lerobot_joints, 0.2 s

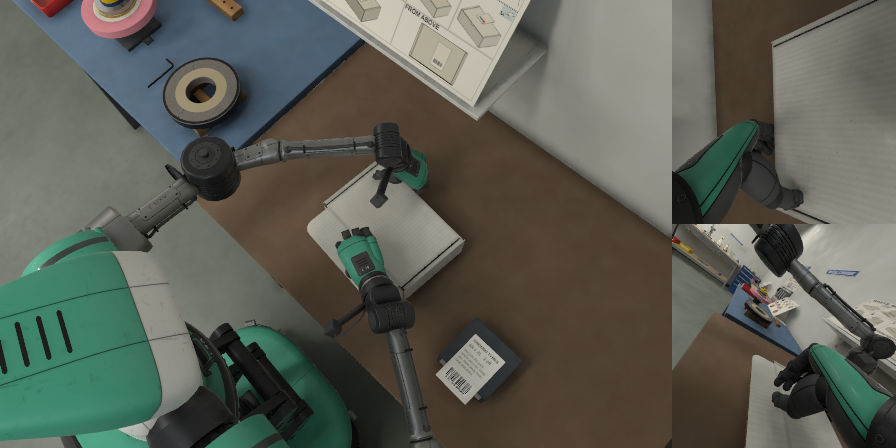R joints 64 56 -66 120 91 -32 -25, 447 -3 128, 17 43 -89, 26 85 46, 7, tips 16 32 125, 21 54 126, 4 55 126, -13 55 121, -28 68 110. L joints 93 9 -88 48 77 -74 -18, 644 61 72, -9 48 -88, -55 71 44, 71, tips 14 -3 124, 19 -90 125, 4 -87 125, -13 -85 122, -28 -87 109. Torso joints 221. Base. Camera 274 -328 1183, 17 34 -92, 74 -67 -11
{"right_j1.pos": 63.5, "right_j2.pos": 56.1, "right_j3.pos": -66.1, "right_j4.pos": 120.4, "right_j5.pos": 91.2, "right_j6.pos": -31.5, "right_j7.pos": -24.7, "right_grip.pos": 7, "right_thumb_x.pos": 15.5, "right_thumb_y.pos": 32.4, "right_thumb_z.pos": 124.7, "right_index_x.pos": 21.5, "right_index_y.pos": 53.5, "right_index_z.pos": 126.5, "right_middle_x.pos": 3.8, "right_middle_y.pos": 55.5, "right_middle_z.pos": 125.9, "right_ring_x.pos": -12.9, "right_ring_y.pos": 55.4, "right_ring_z.pos": 121.4, "right_little_x.pos": -28.0, "right_little_y.pos": 68.0, "right_little_z.pos": 109.7, "left_j1.pos": 93.2, "left_j2.pos": 8.8, "left_j3.pos": -88.0, "left_j4.pos": 48.4, "left_j5.pos": 77.4, "left_j6.pos": -74.0, "left_j7.pos": -18.1, "left_grip.pos": 74, "left_thumb_x.pos": 13.9, "left_thumb_y.pos": -2.8, "left_thumb_z.pos": 124.2, "left_index_x.pos": 19.4, "left_index_y.pos": -89.7, "left_index_z.pos": 125.4, "left_middle_x.pos": 4.4, "left_middle_y.pos": -87.1, "left_middle_z.pos": 125.2, "left_ring_x.pos": -12.6, "left_ring_y.pos": -84.6, "left_ring_z.pos": 121.8, "left_little_x.pos": -27.7, "left_little_y.pos": -86.6, "left_little_z.pos": 109.4, "t1.pos": 220.5, "forward.pos": 0.0, "left.pos": 0.0, "turn_left.pos": 0.0}

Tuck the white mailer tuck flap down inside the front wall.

{"right_j1.pos": 59.9, "right_j2.pos": 54.3, "right_j3.pos": -65.2, "right_j4.pos": 122.0, "right_j5.pos": 96.1, "right_j6.pos": -29.3, "right_j7.pos": -36.1, "right_grip.pos": 0, "right_thumb_x.pos": 14.5, "right_thumb_y.pos": 37.5, "right_thumb_z.pos": 124.6, "right_index_x.pos": 21.4, "right_index_y.pos": 50.9, "right_index_z.pos": 125.6, "right_middle_x.pos": 3.8, "right_middle_y.pos": 50.4, "right_middle_z.pos": 124.9, "right_ring_x.pos": -12.9, "right_ring_y.pos": 51.7, "right_ring_z.pos": 121.7, "right_little_x.pos": -28.0, "right_little_y.pos": 62.0, "right_little_z.pos": 109.7, "left_j1.pos": 92.8, "left_j2.pos": 9.0, "left_j3.pos": -87.9, "left_j4.pos": 48.5, "left_j5.pos": 77.6, "left_j6.pos": -73.6, "left_j7.pos": -18.4, "left_grip.pos": 58, "left_thumb_x.pos": 14.9, "left_thumb_y.pos": -10.7, "left_thumb_z.pos": 124.2, "left_index_x.pos": 20.9, "left_index_y.pos": -86.2, "left_index_z.pos": 125.4, "left_middle_x.pos": 4.4, "left_middle_y.pos": -86.1, "left_middle_z.pos": 124.7, "left_ring_x.pos": -12.7, "left_ring_y.pos": -84.4, "left_ring_z.pos": 121.8, "left_little_x.pos": -27.8, "left_little_y.pos": -86.4, "left_little_z.pos": 109.5, "t1.pos": 220.2, "forward.pos": 0.0, "left.pos": 0.0, "turn_left.pos": 0.0}
